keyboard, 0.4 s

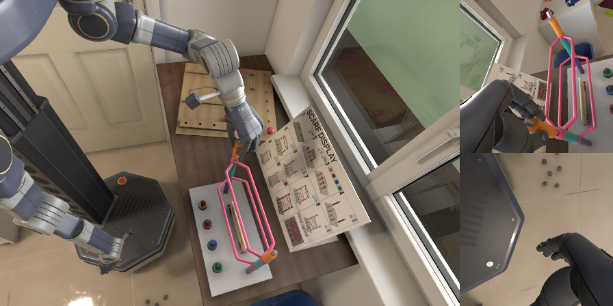R -397 1192 196, -76 58 29, 41 78 -48, 96, tips 15 -12 123, 21 106 124, 4 106 125, -13 107 122, -28 104 102. L 91 584 375, -1 100 1, -71 -2 70, 12, tips 15 -33 124, 21 -59 126, 4 -59 125, -13 -52 122, -28 -54 109. Base. Camera 1656, 10 85 52, 99 -12 0

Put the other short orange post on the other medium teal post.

L> d1 f7 s1 k2 x12
